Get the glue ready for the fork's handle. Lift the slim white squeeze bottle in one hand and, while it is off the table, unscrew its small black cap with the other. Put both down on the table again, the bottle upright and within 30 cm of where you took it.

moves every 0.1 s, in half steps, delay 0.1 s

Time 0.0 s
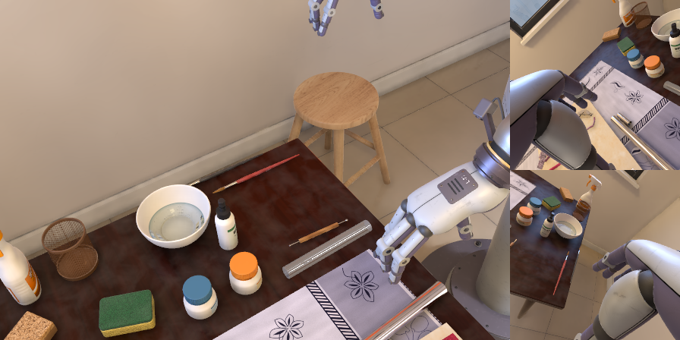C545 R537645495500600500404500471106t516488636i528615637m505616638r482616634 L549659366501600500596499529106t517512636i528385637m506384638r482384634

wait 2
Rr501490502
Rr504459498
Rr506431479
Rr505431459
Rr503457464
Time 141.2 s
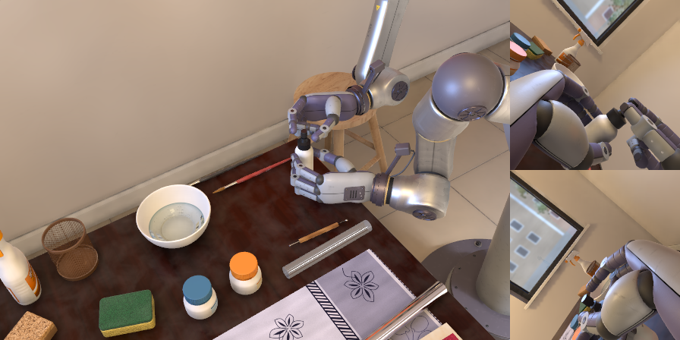C545 R512682455462500407407499538010t517528637i525574638m505536598r489531588 L512697450440509579580510559030t517472636i525425638m506426638r486428633

R500498500 L502498507505470504500i501514496r499504499
R500498500500502497500 L501498506505478504500i501514496r499504499
L499498504503486502500i501514496r499503499
R500500500500500500500 L500498503503492502500i501514496r499503499
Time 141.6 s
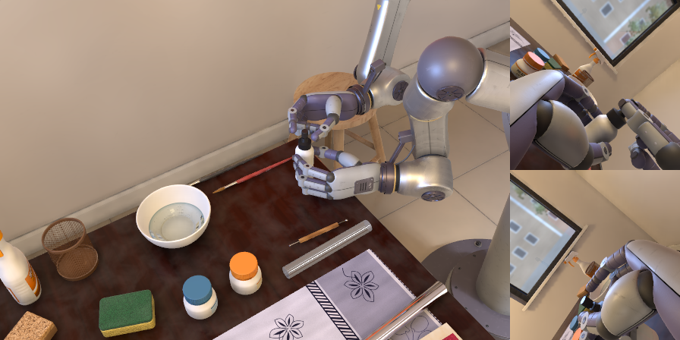C545 R512682455461500408408500539010t517528637i525574638m505536598r489531588 L513696450425506566566510574030t517472636i525425638m505426638r486428633

Li501514496r499503499
Li501514496r499503499
Li501514496r499503500
Li501514496r499503500
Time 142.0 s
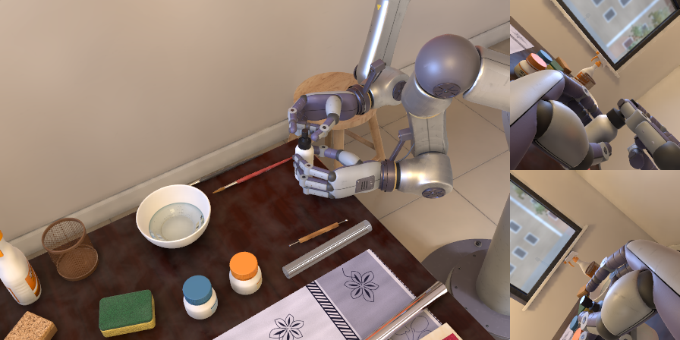C545 R512682455461500408408500539010t517528637i525574638m505536598r489531588 L513696450424505565565510576030t517472636i525425638m506426638r486428633

R501498498500500503500 Li501514496r499503500
R502496497498500506500 Li501514496r499504499
R502498497497500508500 Li501514496r499504499
Li501514496r499504499
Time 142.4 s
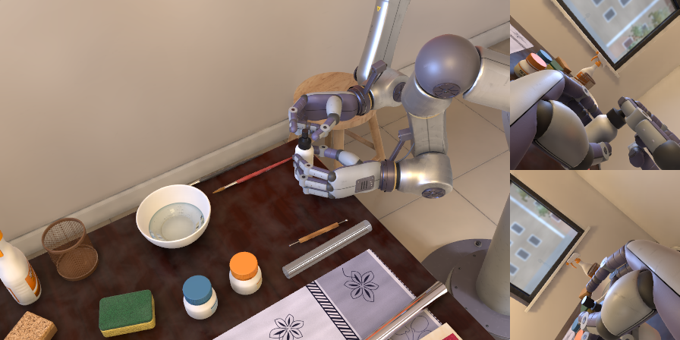C545 R512681455461498408408498539010t517528637i525574638m505536598r489531588 L513696450424505565565510576030t517472636i525425638m505426638r486428633

Li501514496r499504499
Lt500470490i501514496r499504499
Li501514496r499504499
Li501514496r499504499
Ri500498500 Li501514497r499504499
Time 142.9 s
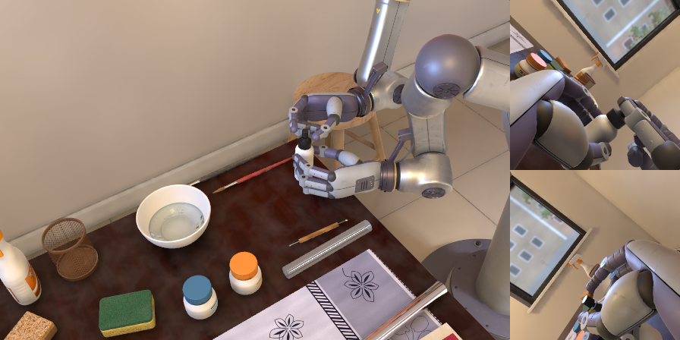C545 R512681455461498408408497539010t517528637i525574638m506536598r489531588 L513696450424505565565510576030t516472636i525425638m506426638r486428633

Rt499505500i499494500 Li501514497r499504499
Li501514496r499504499
Rt500505500i500494500 Li501514496r499504499
Rt500504500i499494500 Li501514496r499504499
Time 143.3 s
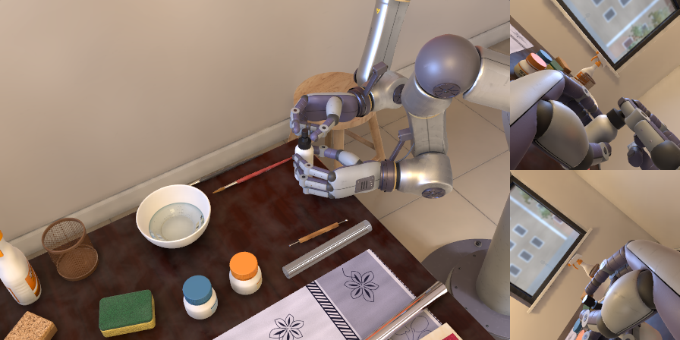C545 R512681455461498408408497539004t516532637i524569638m506536598r489531588 L513696450424505565565510576030t516472636i525425638m505426638r486428633

Rt500504500i499494500 Li501514496r499504499
Rt500504500i499494500 Li501514496r499504499
Rt500504500i499493500 Li501514496r499504499
Rt500505500i500499499 Li501513496r499504499
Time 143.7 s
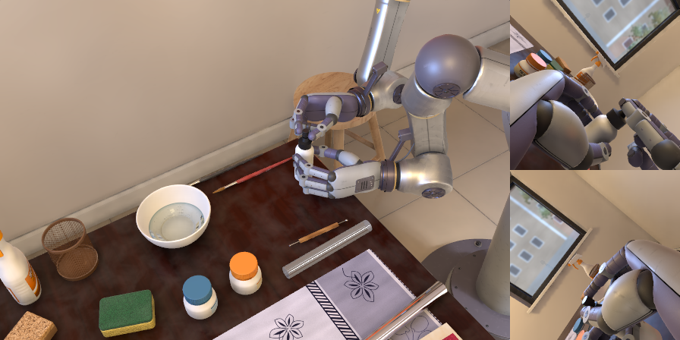C545 R512681455461498408408497539000t517536637i523563639m506537598r489531588 L513696450424505565565510576030t516472636i525425638m506426638r486428633

Rt500505498i499494497m500499499 Li501513496r499504499
Rt501511496i499488494m500498495r500499496 Li501514496r499504499
Rt501516494i498482492r500498495 Li501514497r499504499
Rm500498495 Li501513497r499504499
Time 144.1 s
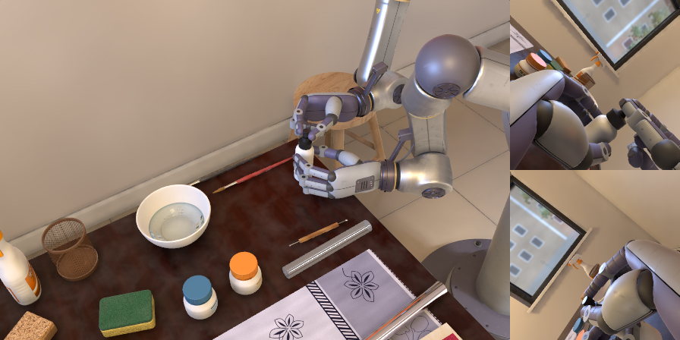C545 R512681455461498408408497539000t517537637i523561638m506536597r489530586 L513696450424505565565510576030t516473636i525425637m506426638r486428633

Ri499484494m500498495r500499495 Lt502469490i501513497r499504499
Rm500498495r500499495 Li501513496r499504499
Rm500498495r500499495 Li501513496r499504499
Rm500498495r500499495 Li501513496r499504499
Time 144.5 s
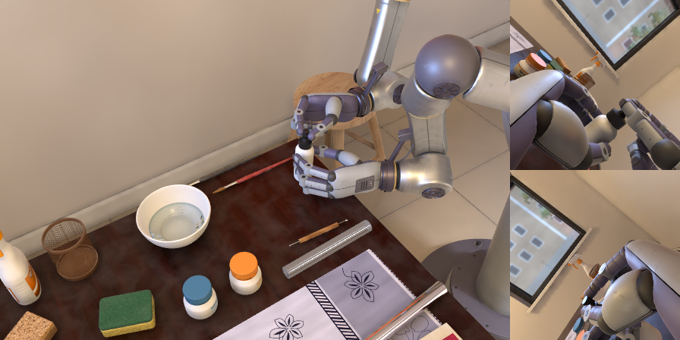C545 R512681455461498408408497539000t517537636i523560638m506534592r489529580 L513696450424505565565510576030t516472636i525425638m505426638r486427633

Rm500498495r500499495 L500500500500500497500i501513497r499504499
Rm500499495r500499495 L498500499500506497500i501513497r499504499
Rm500499495r500500495 L495500496498516499500i501513497r499504499
Rm500499495 L495500494497528500500i501513496r499504499
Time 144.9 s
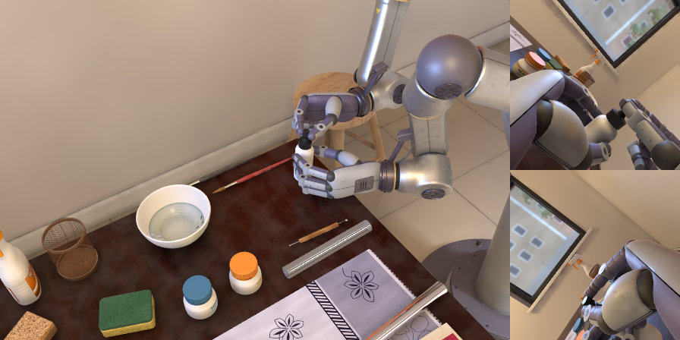C545 R512681455461498408408497539000t516537636i523561638m506533588r489527574 L512696450426506567567509573030t516473636i525425638m506426638r486427633

Rm500499495 L495500494498536499500i501513496r499504499
Rm500499495r500500499 L493500492498538499500i501513497r499504499
L493498492498538499500t503469489i501512497r499504499
Rm500500496 L495500494498536499500i501512497r499504499
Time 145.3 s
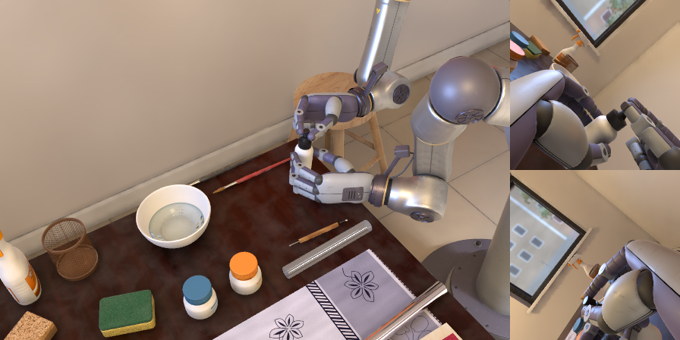C545 R512681455461498408408497539000t516537636i523560638m506532582r489528571 L512696450446506584584510554031t515473637i525426637m505426638r486427633

L496500495497530500500i501512497r499504499
L496500495498520499500i501512497r499504499
Li501512497r499504499
Li501512497r499504499
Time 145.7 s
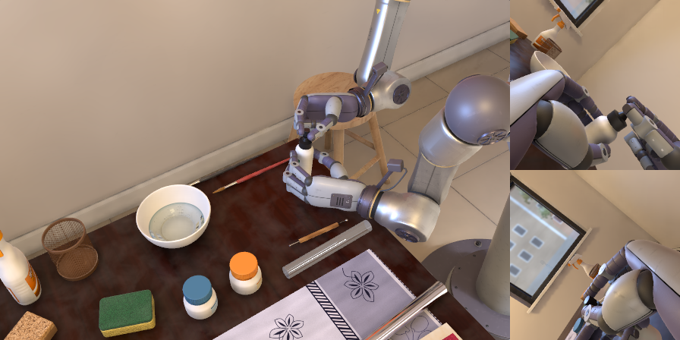C545 R512681454461498408408497539000t516538636i523559638m506532580r489528571 L512696450462507592592511537031t515473636i525426637m505426638r486427633

L500500497500502500500i501512497r499504499
Lt505468489i501512497r499504499
L500500497i501512497r499504499
Ri499487494 Li501512496r499504499
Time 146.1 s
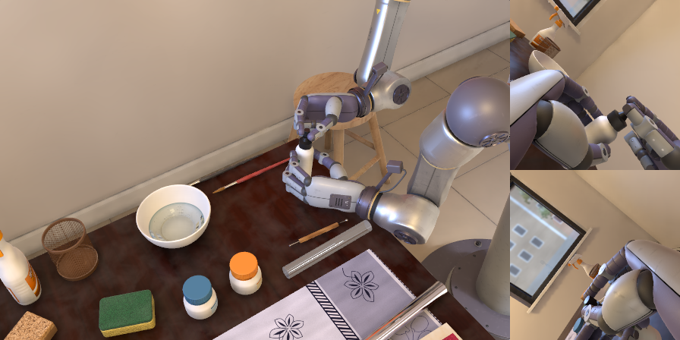C545 R512681454461497408408497539000t516538636i523559638m505532579r489528571 L512696450463507593593511536031t515473636i525426638m506426638r486427633

Rt501507498i499494497 Li501512496r499504499
Rt500499500i500501500 Li501512497r499504499
Li501512497r499503499
Rt500498500i500501500 Li501512497r499503499
Rt500498500i500501500 Li501513496r499503499
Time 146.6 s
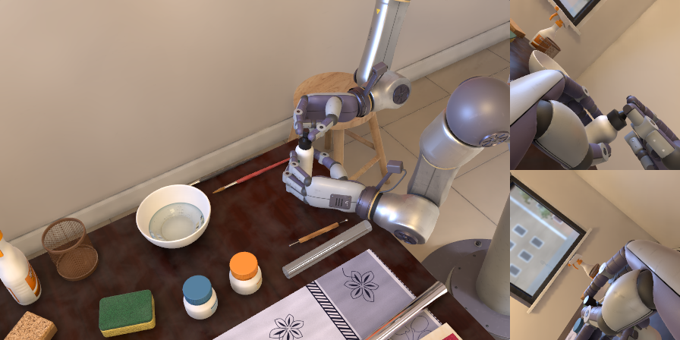C545 R512681455461497408408497539000t516536637i523562638m506532579r489528571 L512696450463507593593511536031t516473636i525425637m506426638r486427633

R500500500t500497500i500502500 Li501513496r499503500
Rt500492500i501511499m500501509r500501507 Li501513496r499503500
Ri501513499m500502513r500501510 Li501513496r499503500
Rt501496500i501509499m500502513r500502513 Li501514496r499503499
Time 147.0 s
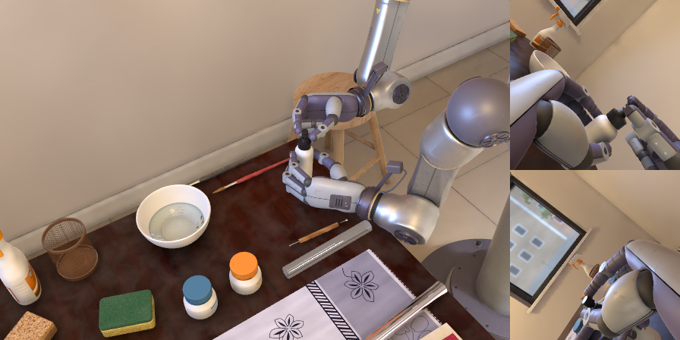C545 R512681455461498408408497539000t516533637i524566638m505532581r489528572 L512696450463507593593511536030t517472636i525425637m505426638r486428633

Ri500502500m500503510r500502510 Li501514497r499504499
Rm500503507r500502507 L502500501500492500500i501514497r499503499
Rm500502505r500501504 L503500502503480500500i501514496r499503500
L506500505503472500500i501514496r499503500
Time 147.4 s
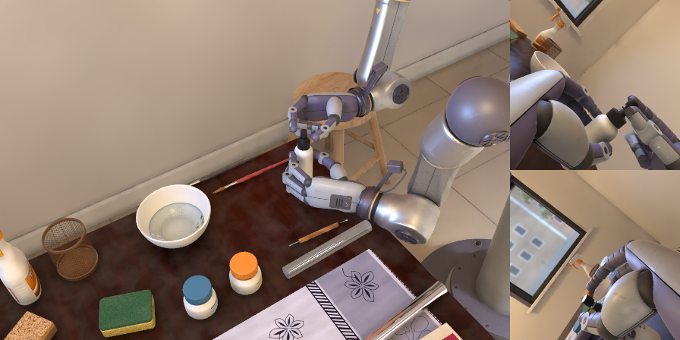C545 R512681455461498408408497539010t516528637i525574638m506535596r489530586 L512696449461507592592511538031t517472636i525425638m506426638r486428633

L506500505503466500500i501514496r499503500
Rr500500501 L507500508503462500500i501514496r499504499
L507500508503462500500i501514496r499504499
L505498506502466501500t501469489i501514496r499504499
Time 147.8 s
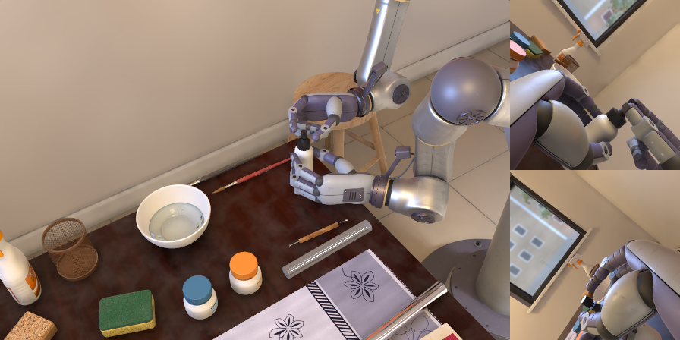C545 R512681455461497408408497539010t516528637i525574638m505536598r489530588 L512696450440506580580509560030t517472636i525425638m505426638r486428634

L504500505502470501500i501514496r499504499
L504500505502478501500i501514496r499504499
Li501514496r499504499
Li501514496r499503499
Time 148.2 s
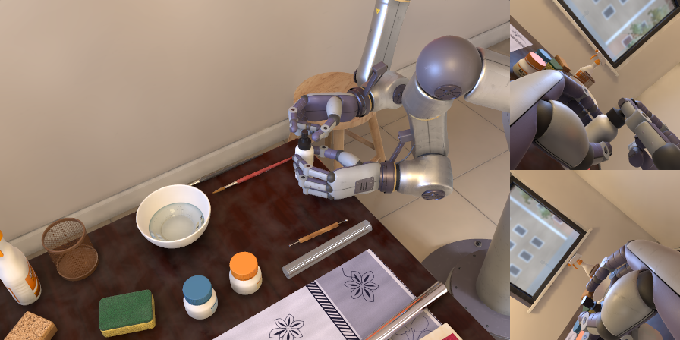C545 R512681455461497408408497539010t516528637i525574638m505536598r489530588 L513696450424505565565509575030t517472636i525425638m506426638r486428633

Li501514496r499503499
Li501514496r499503499
Rt500504500i500496500 Li501514496r499503499
Li501514496r499503499
Rt500504500i500496500 Li501514496r499503499
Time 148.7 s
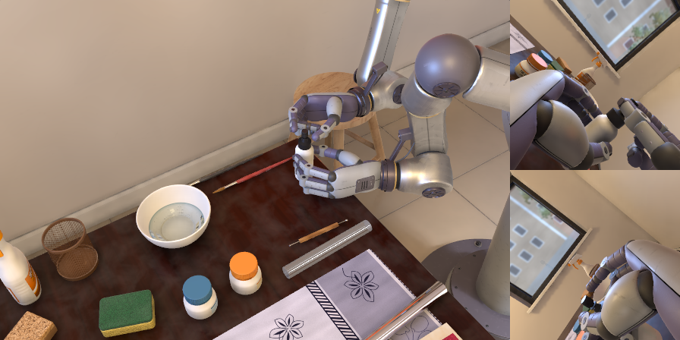C545 R512681455461498408408497539009t517529637i524573638m506536598r489530588 L513696450423505564564509576030t517472636i525425638m505426638r486428633

Rt500506499i499494499m500500499r500500499 Li501514496r499503500
Rt502521493i498479492m500499496r500499496 Lt500469489i501514496r499503500
Rt500504499i499495499m500501500r500500499 Li501514496r499503499
Rt501514496i499487495m500499497r500500497 Li501514496r499504499
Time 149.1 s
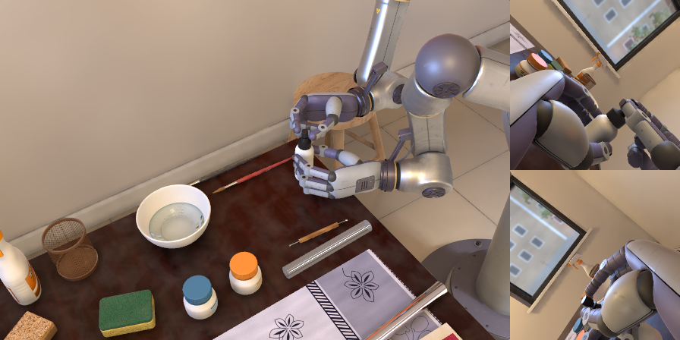C545 R512681455461498408408497539000t517538635i524564636m505536597r489530587 L513696450423505564564509576030t517472636i525425638m506426638r486428634

R498498499t504531486i498471484m500498495r500499496 Li501514496r499504499
Rt507544474i497459471r500499495 Li501514496r499503499
Rt506541475i497464474m500498495r500499495 Lt500470490i500515496r499503499
Rt505531482i498476483m500498495r500499495 Lt498471490i500517496r499503499
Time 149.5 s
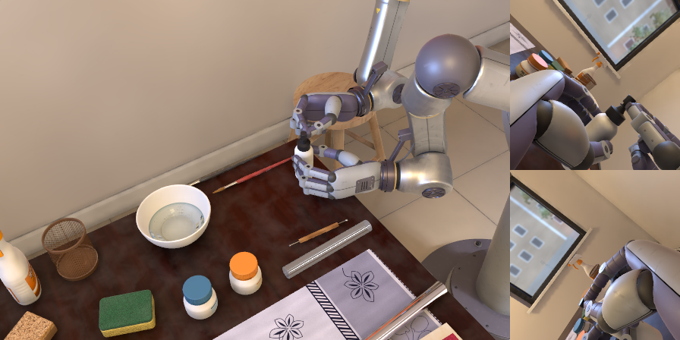C545 R512681455461497408408497539000t517546633i523551632m505536594r489529582 L513696450423505564564509576030t519471636i525423638m505426638r486429633

Rt506532482i498475483m500498495r500499495 Lt497471490i500517496r499503500
Rt502497503i501511506m500500506r500502508 Li500517496r499502500
Rt504514496i500496499m500499503r500501506 Li500517495r499503500
R500500500t506526489i499484491m500498498r500501500 Li500518495m500514494r499503499
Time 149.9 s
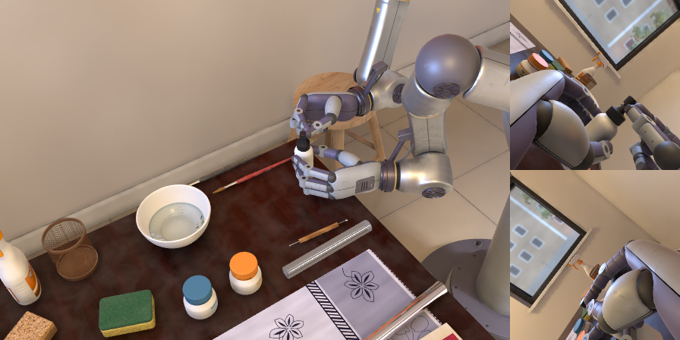C545 R512681455461497408408497539000t515545634i523551632m506536592r489528579 L513696450423505564564509576030t519471636i525423638m506426638r486429633

Rt504526489i499484491m500498495r500499495 Lt496472490i500518495r499503499
Rm500498495r500499495 Li500518495r499504499
Rm500498495r500499495 Lt496472490i500517495r499503499
Rr500499495 Lt495472490i500517495r499503499
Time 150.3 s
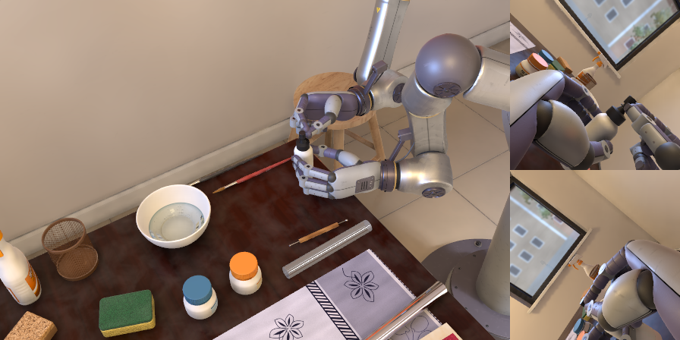C545 R512681455461497408408497539000t515545635i523551633m505536593r489529579 L513696450423505564564509576030t519471636i525423638m506426638r486429633

R500500500m500498495r500499495 Li500517495r499503499
Rt505524489r500500495 Li500517495r499503499
Rt505523489i499486492r500500496 Li500517495r499503499
Rt504522489i499487492m500498495 Li500517496r499503499
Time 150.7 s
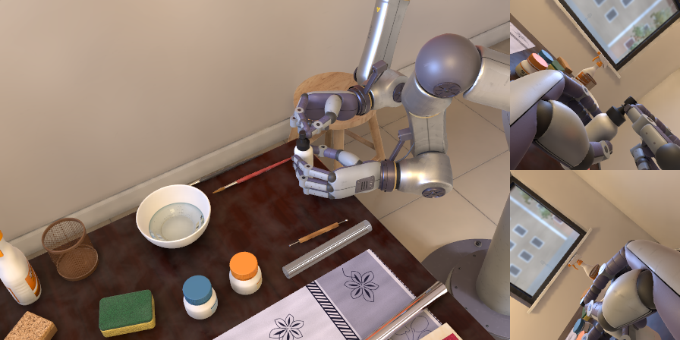C545 R512681455461497408408497539000t515545635i522551633m506537592r489528573 L513696450423505564564509576030t519471636i525423638m506426638r486429633

Rt504520490i499489493m500499496 Lt495472490i500517496r499503499
Rt503509495i500500498m500499499r500500505 Li500517496r499503500
Rt501490501i501517504m500500501r500501510 Li500517495r499503500
Rt500480502i502526506m500500507r500503513 Lt495472490i500517495r499503499
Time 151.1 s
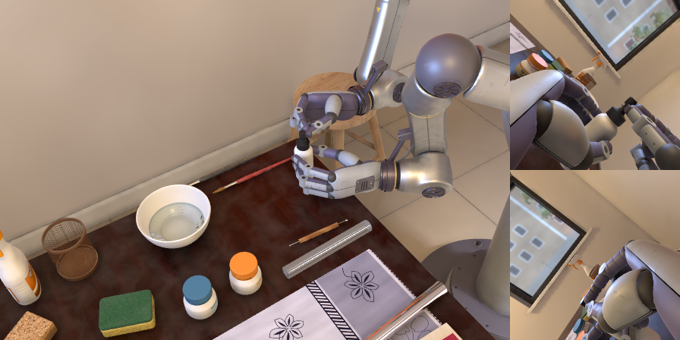C545 R512681455461498408408497539000t515544634i523553632m506537591r489528573 L513696450423505564564509576030t518471636i525423638m505426638r486428633

Ri502525507r500502510 Li500517495r499504499
Rt499486502i501514503r500502508 Li500515496r499505499
Rt500496501i500503501m500500502 Lt500470490i501513497r499505499
Rt501500501i500499500 Li501513497m500513495r499506498
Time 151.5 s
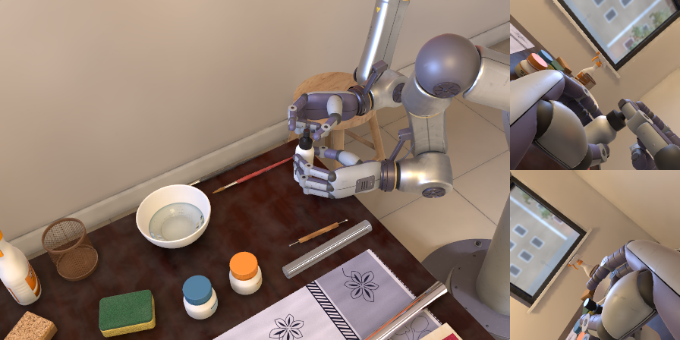C545 R512681455461497408408497539016t515525636i525578639m505537598r489530586 L513696450423505564564509576030t513473636i525426637m506426638r486426634

Rt501502500 Li501513497r499506498
Rt501502500i500498499 Lt501470490i501513496r499506498
Li501513496r499505499
Rt501501500 Lt502470490i501513496r499505499
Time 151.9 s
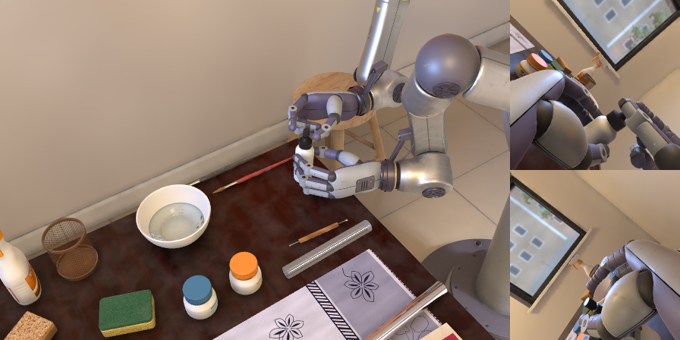C545 R512681455461498408408497539013t515526637i525576638m505537598r489531588 L513696450423505564564509576030t513473636i525426638m506426638r486427634

Ri500499500 Li501513496r499505499
R502500504t501501500 Li501513497r499505498
R507502515t501500500i500501500 Li501513497r499505498
R510504524t501502500i500498500 Lt502470490i501513497r499505499
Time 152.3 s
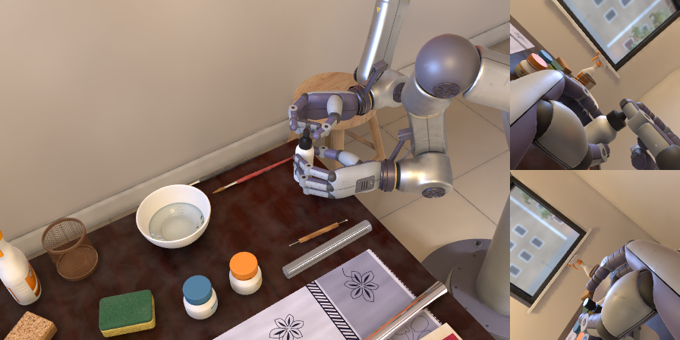C545 R512681456461498408408497539012t516527637i525575638m505537598r489531588 L513696450423505564564509576030t514473636i525426638m506426638r486427634

R513502527t500500501i500500501 Lt503470490i501513496r499504499
R509500521i500500501 Li501513496r499504499
R505500514t500499500i500501500 Li501513496r499505499
Li501513496r499504499
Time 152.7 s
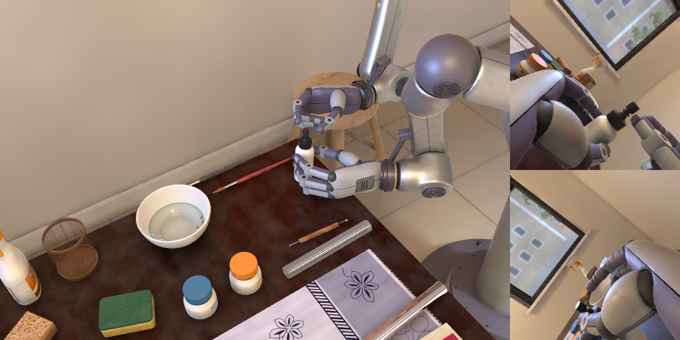C545 R515681461461498408408497539012t517527637i525575639m505537598r489531588 L513696450423505564564509576030t514473636i525426638m506426638r486427633

Li501513496r499504499
Li501513496r499504499
Ri500501500 Li501513496r499504499
Rt500494501i501508502 Lt503469490i501513497r499504499
Rt500483502i502521502 Li501513497r499504499
Rt500470501i503528501 Li501513497r499504499
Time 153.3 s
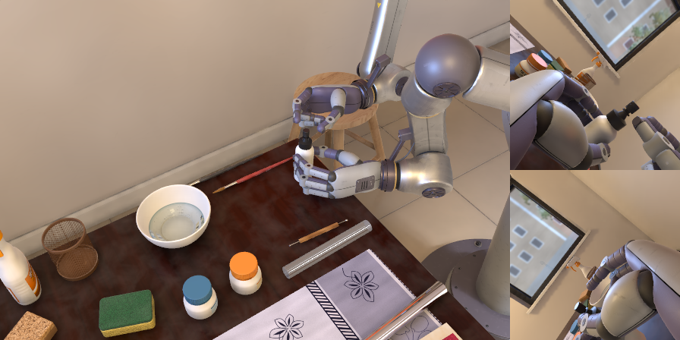C545 R515681461461498408408497539017t517524637i525580639m505537598r489531588 L513696450423505564564509576031t515473636i525425637m506426638r486427633

Rt500468498i503527498 Lt503470490i500514496r499504499
Rt500477497 Li500514496r499504499
Rt500488497i501508499 Li500514496r499504499
Li500514496r499504499
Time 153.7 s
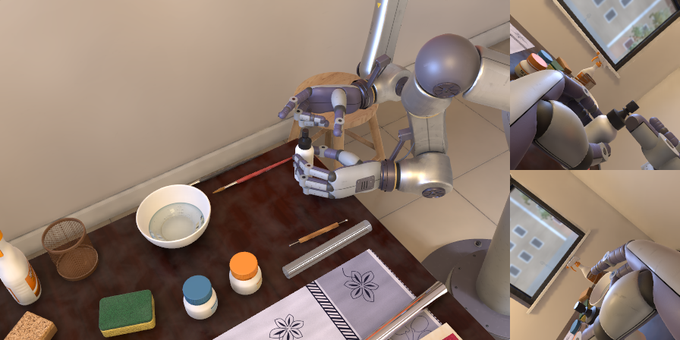C545 R515681461461498408408497539066t516490636i528609638m506537598r489531588 L513696450423505564564509576030t515472636i525425638m505426638r486427633

Ri500503500 Li500514496r499504499
Ri500503499 Li500514496r499504499
Li500514496r499504499
Lt503470490i500514496r499504499
Li500514496r499504499
Rt500509501i500497500 Li500514496r499504499
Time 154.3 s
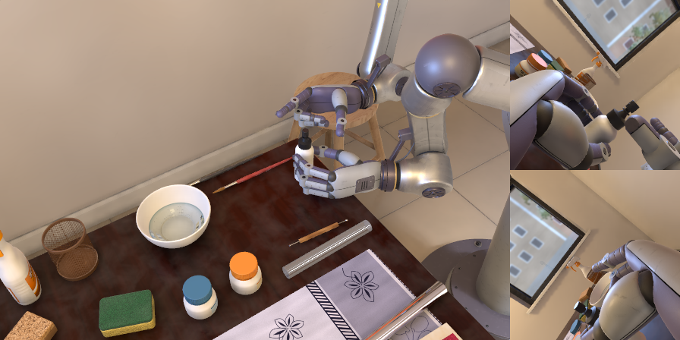C545 R515681461461498408408497539071t516488635i528614638m506537598r489531588 L513696450423505564564509576030t516472636i525425638m506426638r486427633

R500500497t500514501i499491500 Li500514496r499504499
Rt500516501i499487500 Li500514496r499504499
Rt500512499i499487500 Li500514496r499504499
R498500499t501510494i499487496 Li500514496r499504499
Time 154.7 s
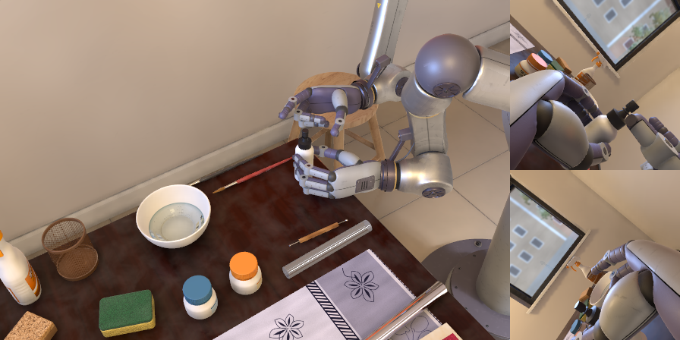C545 R515681461461498408408497539054t517501637i527605638m506537598r489531588 L513696450423505564564509576031t516473636i525425638m506426638r486427633

Rt501513485i499487487 Li500514496r499504499
R500500497t500513481i499486478 Li500514496r499504499
R500500497t500510485i500488481 Li500514496r499504499
R498500496t499509490i499489488 Li500514496r499504499
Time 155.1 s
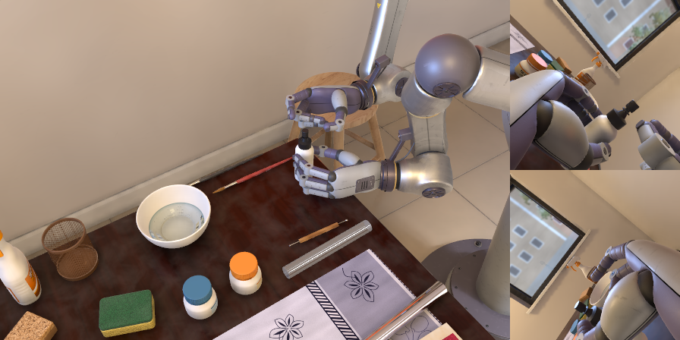C545 R514681460461498408408497539028t518517624i526588626m505537598r489531588 L513696450423505564564509576031t516473636i525425638m506426638r486427633

Rt499509494i499490495 Li500514496r499504499
Rt500510497 Li500514496r499503499
R498500499t500504498i499495499 Li500514496r499503499
R500500497t500503499i499495500 Li500514496r499503499
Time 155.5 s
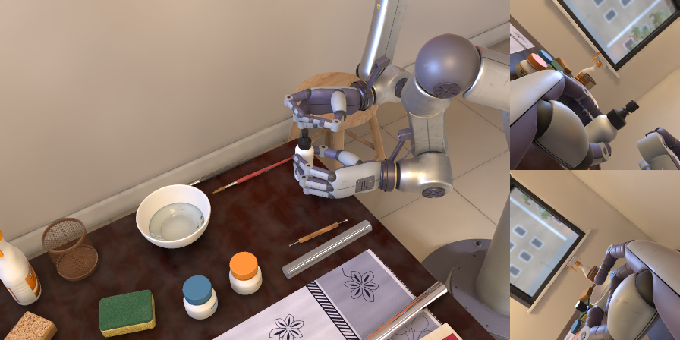C545 R514681460461497408408497539011t517528613i525575614m506537598r489531588 L513696450423505564564509576030t516473636i525425638m505426638r486427633

R500500497t500501500 Lt503470490i500514496r499503499
R500500497t500499500i500499500 Li500514496r498503499
Rt500501499i500498499m500498497r500499497 Li500514496r498503499
R500500497t500501500i500500501m500499500r500500501 Li500514496r498503500
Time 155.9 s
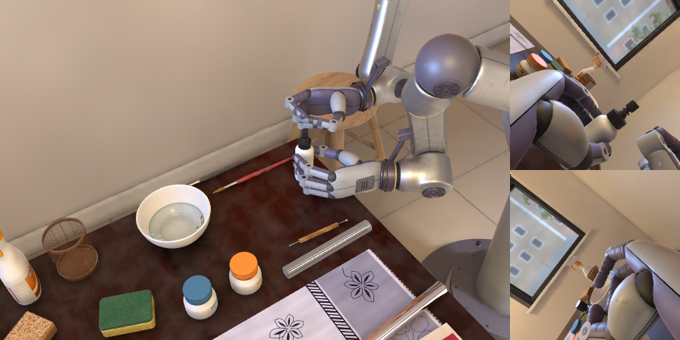C545 R514681459461497408408497539006t517531613i525570614m505537598r489531588 L513696450423505564564509576030t516473636i525425638m505426638r486427633

Rt500501500i500498500m500500499r500499500 Li500514496r498503500
R498500499i500501501m500501502r500500502 Li500514496r498503500
R498500499 Li500514496r499504499
R500500497i500501500 Li500514496r499504499
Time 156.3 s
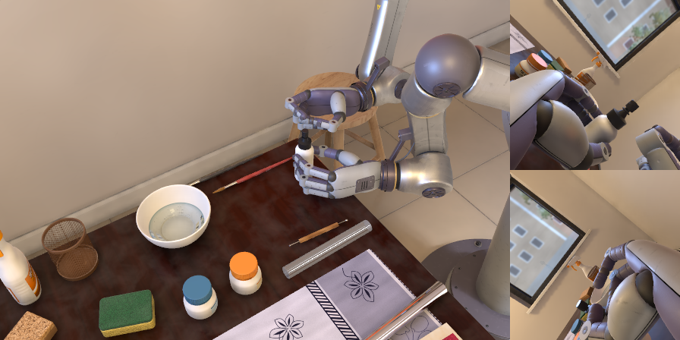C545 R514681459461498408408497539004t517532613i525569614m506536597r489530588 L513696450423505564564509576031t516473636i525425638m505426638r486427634

R500500497 Li500514496r499504499
Li500514496r499504499
R498500499 Li500514496r499504499
R500500497 Li500514496r499503499
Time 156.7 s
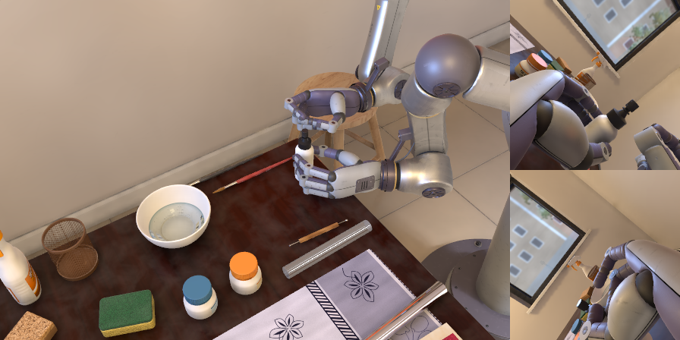C545 R513681458461498408408497539005t517532613i525570614m506536599r489530588 L513696450423505564564509576030t516473636i525425638m505426638r486428633

R500500497 Li500514496r499503499
R500500497 Li500514496r499503499
R498500499 Li500514496r499503499
R498500499 Li500514496r498503499
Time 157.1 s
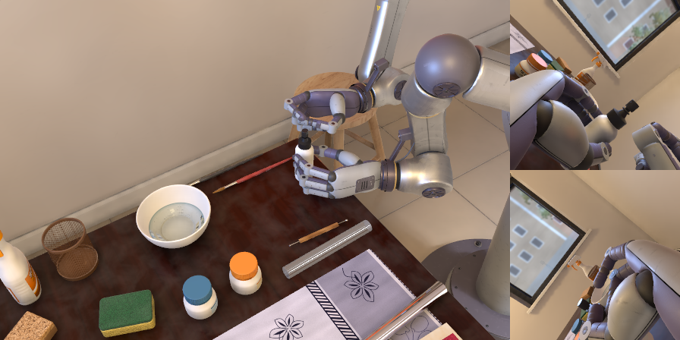C545 R513681458461498408408497539005t517532613i525570614m505536599r489530588 L513696450423505564564509576030t516473636i525425638m505426638r486428633

Li500514496r498503499
Li500514496r498503500
Li500514496r498503500
Li500514496r498503500
Li500514496r499504499
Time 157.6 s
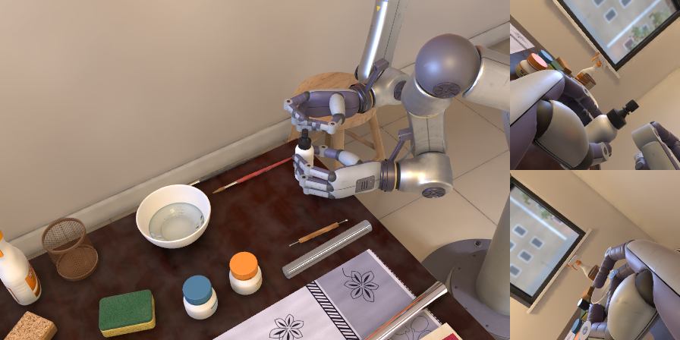C545 R513681458461498408408497539005t517532613i525570614m506536599r489530588 L513696450423505564564509576030t516473636i525425638m506426638r486428634

Li500514496r499504499
Li500514496r499504499
Li500514496r499504499
R500500497501500498500 Li501514496r499504499
R495500489502500494500 Li501514496r499504499
R494498481503500490500 Li501514496r499504499
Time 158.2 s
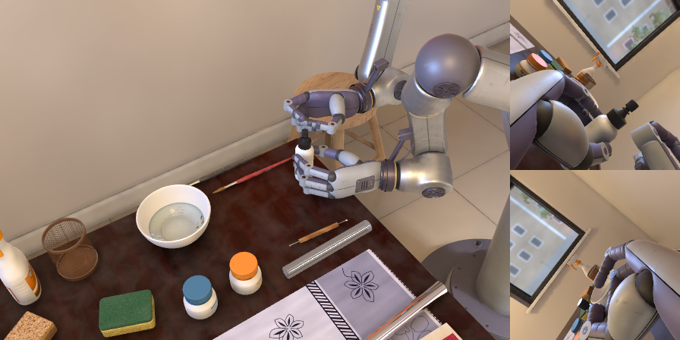C545 R513682457461498408408497539005t517532613i525570614m505536599r489530588 L513696450423505564564509576030t517473636i525425638m505426638r486428634

R493498480502500487500 Li501514496r499504499
R494500481502500487500 Li501514496r499504499
R495502484 Li501514496r499504499
R496500485502498497500 Li501514496r499504499
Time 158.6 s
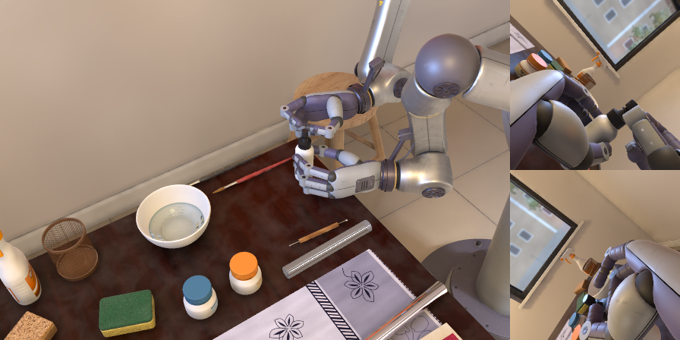C545 R511682453461503408408505539005t517532613i525570614m506536599r489530588 L513696450423505564564509576030t517473636i525425638m506426638r486428634

R497502490 Li501514496r499504499
R496500495500500500500 Li501514496r499504499
Li501514496r499504499
R500500500 Li501514496r499504499
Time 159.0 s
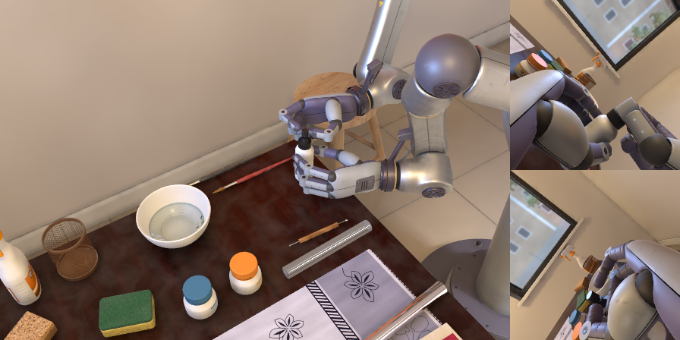C545 R511682451462504408408505538005t517532613i525570614m505536599r489530588 L513696450423505564564509576030t517473636i525425638m506426638r486428634

Li501514496r499504499
Li501514496r499504499
R498500499 Li501514496r499504499
R496498495 Li501514496r499504499
R494498491 Li501514496r499504499
Li501514496r499504499
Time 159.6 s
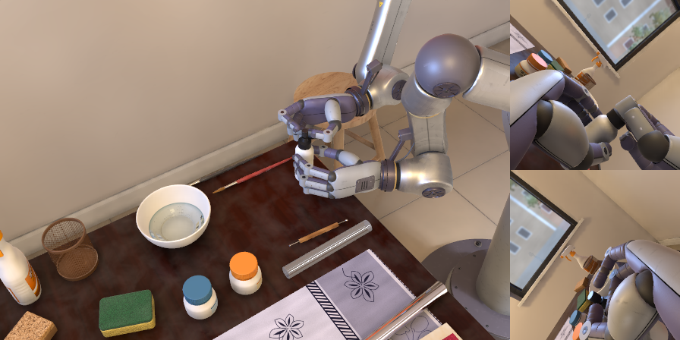C545 R510681450462504408408505538005t517532613i525570614m506536599r489530588 L513696450423505564564509576030t517473636i525425638m506426638r486428634

Li501514496r499504499
Rt500501500i500499500 Li501514496r499504499
Rt500505500i499495500 Li501514496r499504499
Lt501469490i501514496r499504499
Ri499495500 Li501514496r499504499
Rt500502500i499495500 Li501514496r499504499
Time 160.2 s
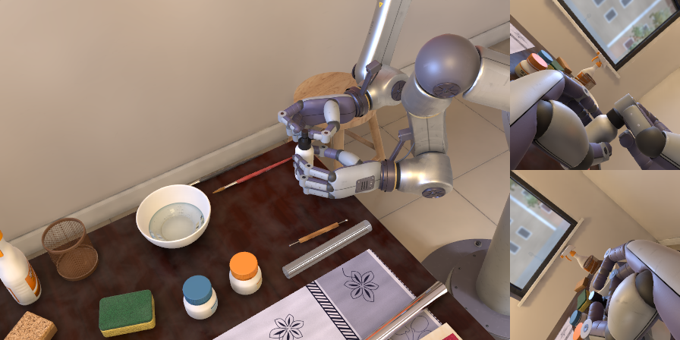C545 R510681450462504408408505538000t517535613i524566614m505536598r489530588 L513696450423505564564509576030t517473636i525425638m505426638r486428634

Ri499495500 Li500514496r499504499
Rt500502500i499495500 Li500515496r499504499
Rt500499499i500499499 Li500515496r499504499
Rt501502498i500498497m500499497r500500497 Li500515496r499504499
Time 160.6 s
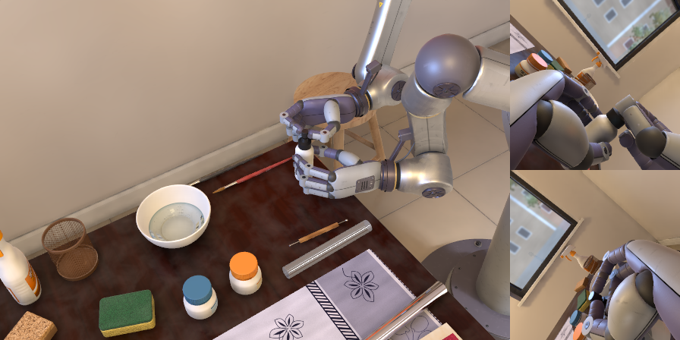C545 R510681450462504408408505538000t517537613i524561615m506536599r489530588 L513696450423505564564509576030t517472636i525425638m505426638r486428634

Rt501504498i500497497m500498495r500498495 Li500515495r499504499
Rm500498495 Li501514495r499504499
Rt500503499i500496499m500498495r500499495 Li500515495r499504499
Rt500501499i500497499m500498495r500499495 Li500515496r499504499
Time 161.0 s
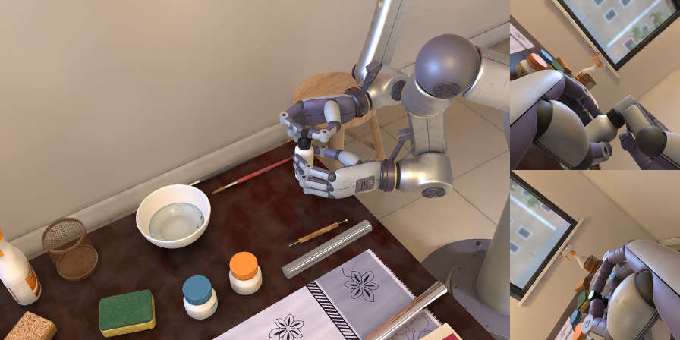C545 R510682450462504408408505538000t518538613i524561614m505535594r489529584 L513696450423505564564509576030t517472637i525425637m506426638r486428634

Rm500498495r500499495 Li500515496r499504499
Rm500498495r500499495 Li500515496r499504499
Rm500499495r500500496 Li500515496r499504499
Rt500503498i500495497m500499496r500500496 Li500515496r499504499
